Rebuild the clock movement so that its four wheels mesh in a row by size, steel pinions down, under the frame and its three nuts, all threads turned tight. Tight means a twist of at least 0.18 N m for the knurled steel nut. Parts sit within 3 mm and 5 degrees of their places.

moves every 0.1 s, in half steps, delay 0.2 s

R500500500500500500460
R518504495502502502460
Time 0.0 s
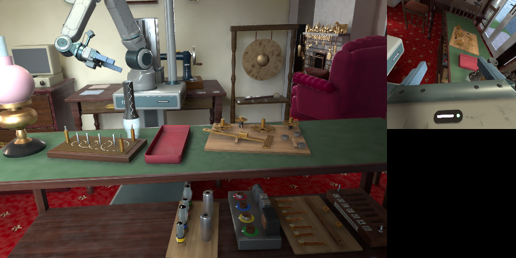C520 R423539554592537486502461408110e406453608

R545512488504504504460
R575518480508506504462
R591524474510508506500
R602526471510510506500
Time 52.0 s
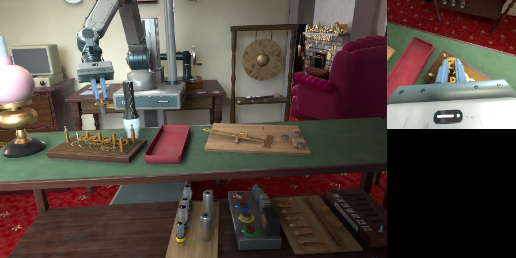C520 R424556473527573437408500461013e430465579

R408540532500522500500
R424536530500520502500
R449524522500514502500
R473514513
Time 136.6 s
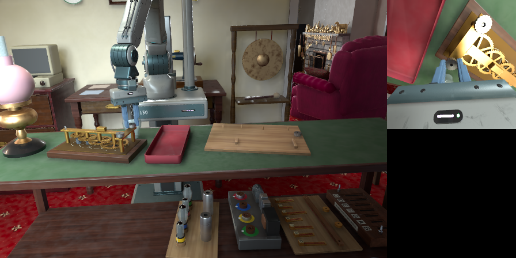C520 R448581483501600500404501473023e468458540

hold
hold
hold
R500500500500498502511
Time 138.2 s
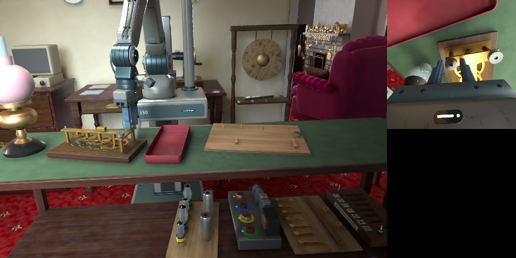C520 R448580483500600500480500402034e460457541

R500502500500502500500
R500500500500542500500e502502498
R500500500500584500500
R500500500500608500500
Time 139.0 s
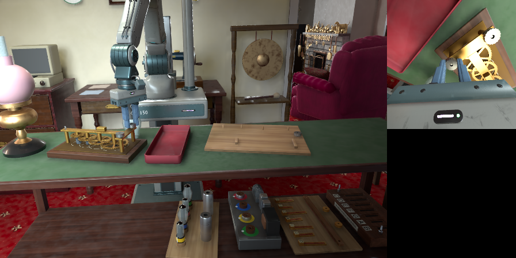C520 R448581483500600500416500446023e465458540

R498502500500604502500
R498502500500568502500
R498500500500528502500
hold
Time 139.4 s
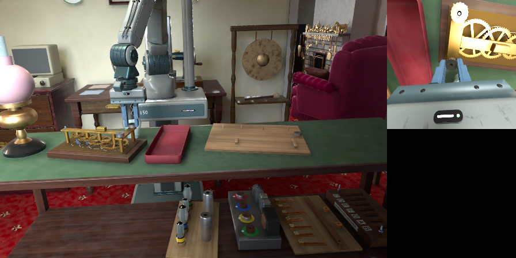C520 R448581483501600500401501510023e471459539

hold
R500500500500498502511
R500500500500490502500
R500502500500456500500
R500500500502418500500
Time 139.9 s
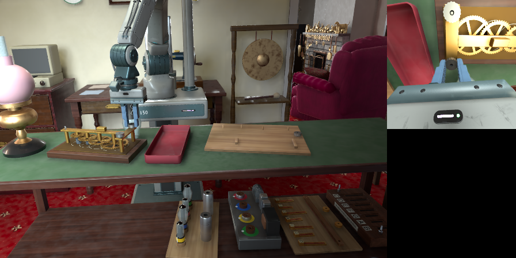C520 R448581483500600500401500512034e471459539

R498500500500398500500
R500500500500396500500
R500500502500396498500e462496506
R500500500500396498500
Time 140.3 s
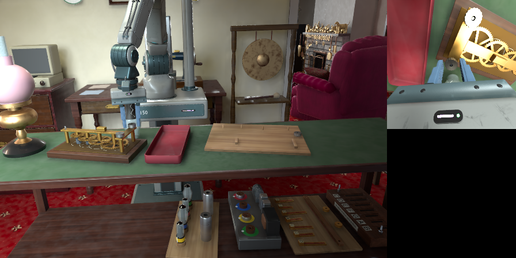C520 R448581483500600500410500457034e466458540

R498498500500396498500
R500498500500400500500
R500500500500428500500
R500502500500460500466
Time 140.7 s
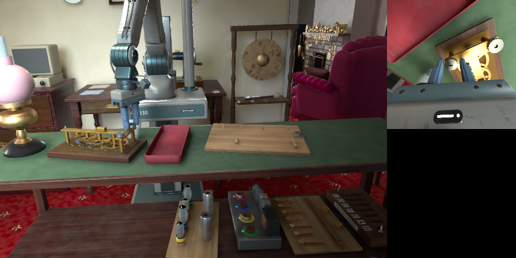C520 R448581483500600500461500408034e460457541

R500500500500484500500
R502500500500502500500
R500500500500542500500
R500500500500582500500
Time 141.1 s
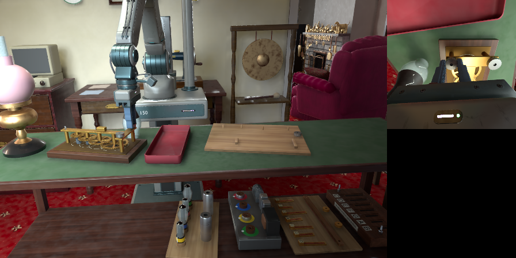C520 R448581483500600500487500401023e459457541

R500500500500604500500
R500500500500604500500
R500500498500576500500
R500500498500544500500
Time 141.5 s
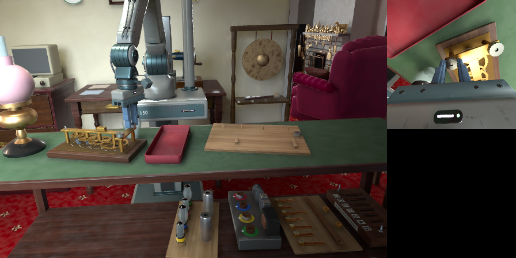C520 R448581483500600500437500422023e464458540

R500500498500520500500
R500500500500510500500
hold
hold
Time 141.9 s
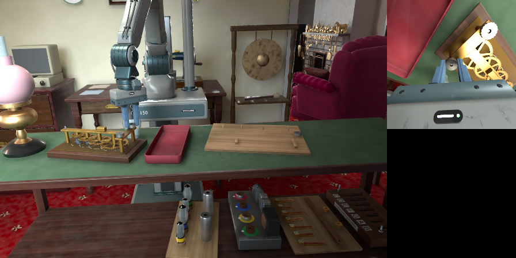C520 R448581483500600500419500441024e465458540

R500500500500520500500
R500500500500532500500
R500500500500526500500
hold
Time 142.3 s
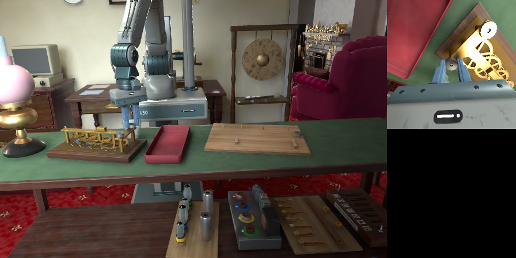C520 R448581483500600500415500447025e466458540

hold
R498500500500520500500
R498500500500532502500e502500498
R500500500500528502500
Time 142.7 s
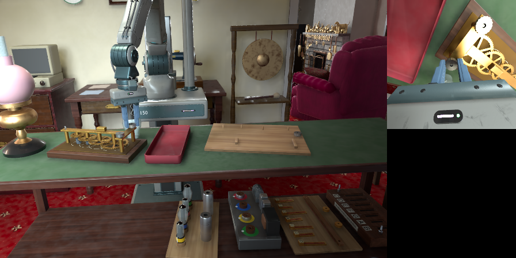C520 R448581483501600500411500454025e467458540

hold
hold
hold
R498500500500516500500
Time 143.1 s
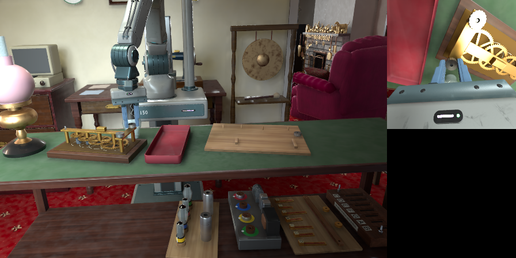C520 R448581483500600500406500467025e467458540

R498500500500530500500
R500500500500526500500
hold
hold
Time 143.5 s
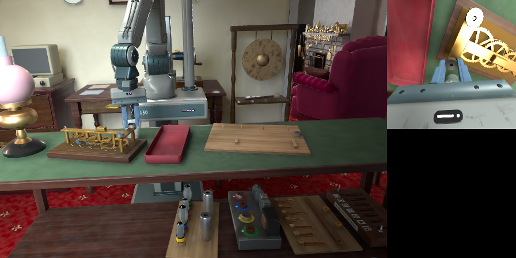C520 R448581483500600500402500479025e468458540

R500500500500538500500
R498502500500568500500
R500500500500558502500e527506495
hold
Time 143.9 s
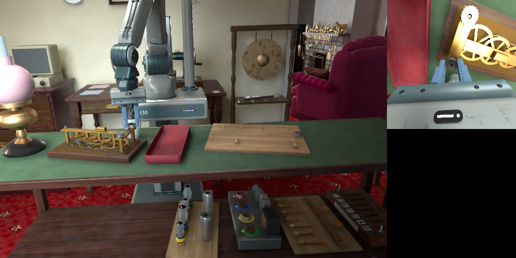C520 R448581483501600500400501496024e470459539

hold
hold
R500500500500504500512
hold
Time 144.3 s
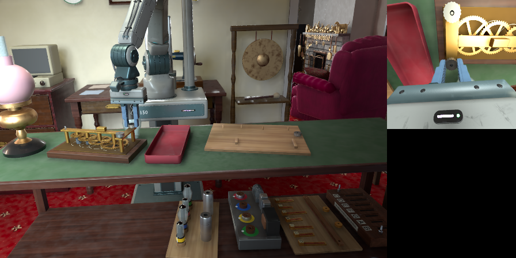C520 R448581483500600500401500512024e472459539

hold
hold
hold
hold
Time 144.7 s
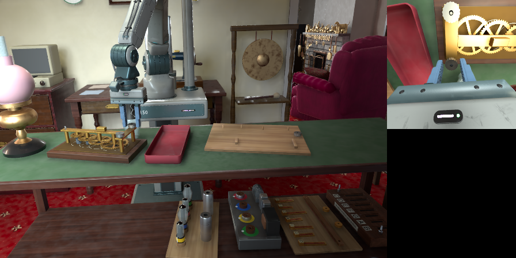C520 R448581483500600500401500514036e472459539

R500470500
R510444502500498500504
R542446503500482500500
R578472506500466500500
R603494506500454500500
